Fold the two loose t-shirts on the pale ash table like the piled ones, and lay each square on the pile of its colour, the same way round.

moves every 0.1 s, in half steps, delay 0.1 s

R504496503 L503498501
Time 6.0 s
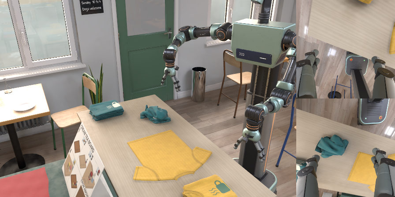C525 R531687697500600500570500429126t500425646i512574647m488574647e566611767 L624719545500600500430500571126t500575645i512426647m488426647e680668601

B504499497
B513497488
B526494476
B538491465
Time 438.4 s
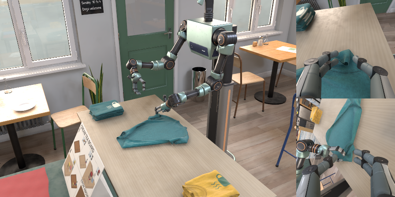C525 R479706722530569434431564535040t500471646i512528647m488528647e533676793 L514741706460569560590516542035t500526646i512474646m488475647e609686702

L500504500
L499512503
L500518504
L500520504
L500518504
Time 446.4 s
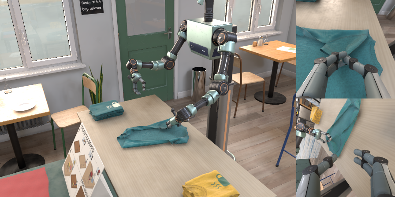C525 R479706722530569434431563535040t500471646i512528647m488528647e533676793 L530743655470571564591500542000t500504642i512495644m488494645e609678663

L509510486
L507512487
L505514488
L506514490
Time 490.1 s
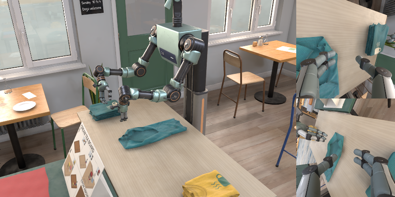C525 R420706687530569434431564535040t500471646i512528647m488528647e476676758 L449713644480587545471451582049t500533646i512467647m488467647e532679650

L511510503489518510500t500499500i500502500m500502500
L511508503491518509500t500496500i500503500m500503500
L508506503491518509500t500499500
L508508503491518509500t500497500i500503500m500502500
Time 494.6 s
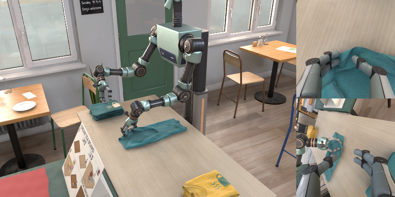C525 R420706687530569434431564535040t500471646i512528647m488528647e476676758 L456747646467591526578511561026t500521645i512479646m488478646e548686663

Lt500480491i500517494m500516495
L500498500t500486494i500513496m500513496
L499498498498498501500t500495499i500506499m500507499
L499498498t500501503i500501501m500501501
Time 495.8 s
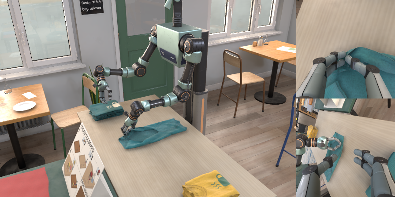C525 R420706687530569434431564535040t500471646i512528647m488528647e476676758 L455746645463590523577515563000t500507643i512493645m488492645e549686663

L499498498499500503500t500490496i500508497m500508497
L499498498t500484491i500513494m500513494
L500498500498498501500t500485492i500513494m500512495
L499498498t500486492i500513494m500512495
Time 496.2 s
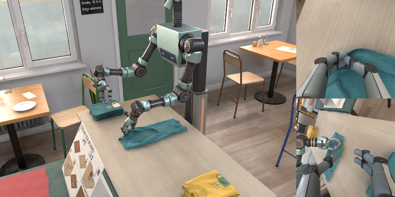C525 R420706687530569434431564535040t500471646i512528647m488528647e476676758 L454746644462590523576516563000t500502641i512497644m488496643e549686663

L499498498m500511495
L498500496t500486492i500513494m500511494
L497500499m500511494
hold
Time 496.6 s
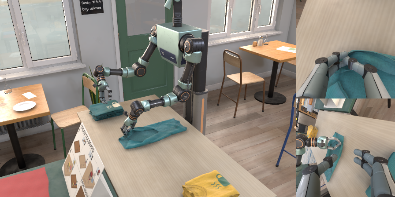C525 R420706687530569434431564535040t500471646i512528647m488528647e476676758 L453747644462590522576517563000t500501641i512498644m488497644e548686663

L500496500
hold
hold
hold
L500492500504504498500
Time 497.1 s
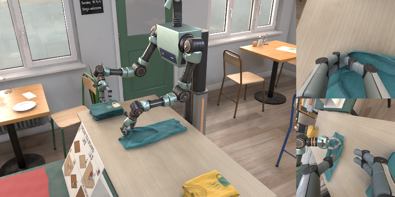C525 R420706687530569434431564535040t500471646i512528647m488528647e476676758 L453746644462590522576517563000t500501641i512498644m488497644e548686663

L499486498505508497500
L497482499506512494500
L498482501507514492500
L494478501509514491500m500512495
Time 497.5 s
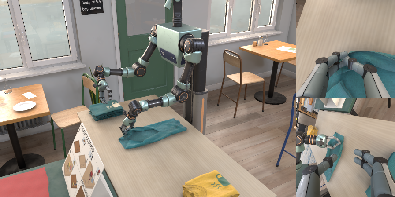C525 R420706687530569434431564535040t500471646i512528647m488528647e476676758 L452743644467590528581511558000t500501641i512498644m488497644e544685659

L495476503511514492500t500486492
L494476506511516492500
L494478506511518490500i500513494m500512494
L489480510509518495500t500485491i500514493
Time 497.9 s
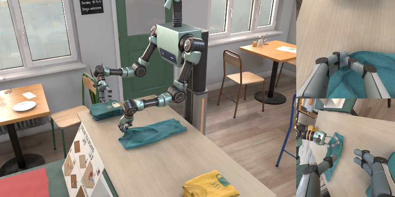C525 R420706687530569434431563535040t500471646i512528647m488528647e476676758 L451739645477589538587502548000t500501642i512498644m488498644e537682655

L490482515508518503500
L491486521507516510500
L490490523507516512500
L490494523507516512500
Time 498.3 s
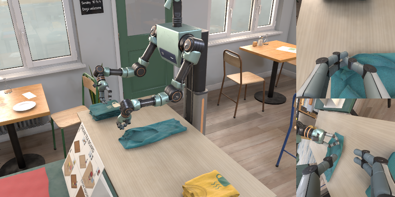C525 R420706687530569434431564535040t500471646i512528647m488528647e476676758 L449736649478586546593503538000t500501642i512498644m488498644e534681654

L490498523507516512500
L492502523506512511500
L493506522504508512500
L496510518503508510500t500487493i500512495m500510495
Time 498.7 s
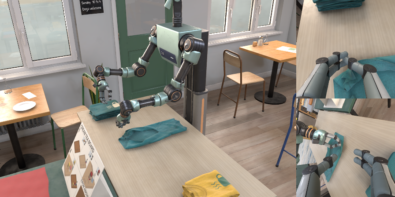C525 R420706687530569434431564535040t500471646i512528647m488528647e476676758 L446737653476583551595510530000t500501642i512498644m488498644e534680655

L498512517505508509500t500493496i500507497m500505497
L497512515504506507500t500499500i500502500m500501500
L499512514504506507500t500505502i500498501m500496502
L499510512503506505500i500498501
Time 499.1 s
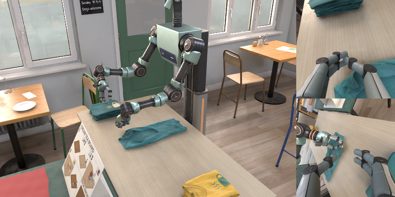C525 R420706687530569434431563535040t500471646i512528647m488528647e476676758 L445740657474580554596514525000t500503643i512496646m488496645e533680655

L500508509503506505500
L501504506
Lt500501500
Lt500497499i500503499m500503499
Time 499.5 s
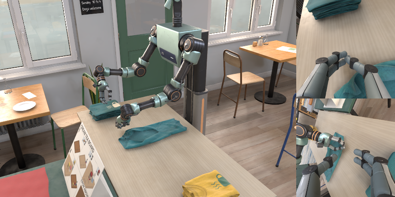C525 R420706687530569434431564535040t500471646i512528647m488528647e476676758 L445741658474578556596516522000t500506644i512496646m488494646e533680655

Lt500488494i500510495m500510495
Lt500484491i500512493m500512493
L505494497497494499500t500494496i500504497m500504497
L511488494496490497500t500511501i500489501m500489501
L517486493494486497500t500523503i500481502m500484502
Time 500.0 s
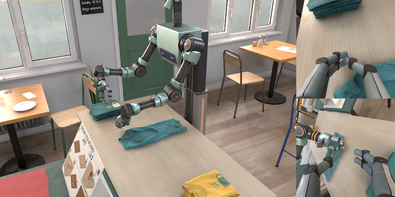C525 R420706687530569434431564535040t500471646i512528647m488528647e476676758 L446740657473580554595515526000t500504642i512496645m488495644e535681656

L519484492493484495500i500480502m500483502
L520484491492482493500t500515502i500485501m500486501
L519484490493482495500
L520486487493480495500i500497500
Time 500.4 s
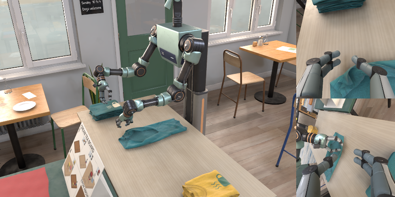C525 R420706687530569434431564535040t500471646i512528647m488528647e476676758 L449738655470583546592513536031t500525645i512476647m488478646e540683660

L520488483492480493500
L519492481492480493500t500499500
L519496481493482495500t500499500
L519500481494482494500
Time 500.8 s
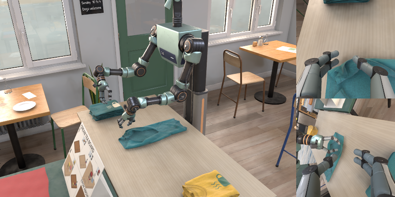C525 R420706687530569434431564535040t500471646i512528647m488528647e476676758 L453736651467587537587512548032t500525645i512476647m488476646e545685662

L518502479494482494500
L514502479493484495500
L515502481494486497500
L512502485495488496500
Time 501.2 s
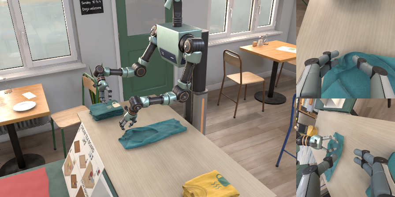C525 R420706687530569434431564535040t500471646i512528647m488528647e476676758 L456737647467590529581511558032t500525645i512476647m488476646e548686663

L511502487496490497500
L505500493
L504500498
hold
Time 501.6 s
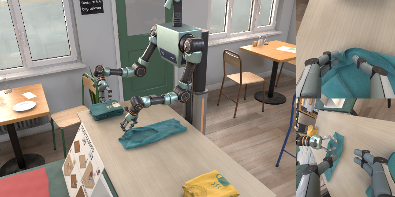C525 R420706687530569434431564535040t500471646i512528647m488528647e476676758 L457738645467591526578511561032t500525645i512476647m488476646e549686662

hold
L501504502499502498500t500498500i500502500m500501500
L500512500500504496500t500495499i500504499m500504499
L498516501500504496500t500499500i500501500m500501500
L496518502500506496500t500496499i500504499m500503499
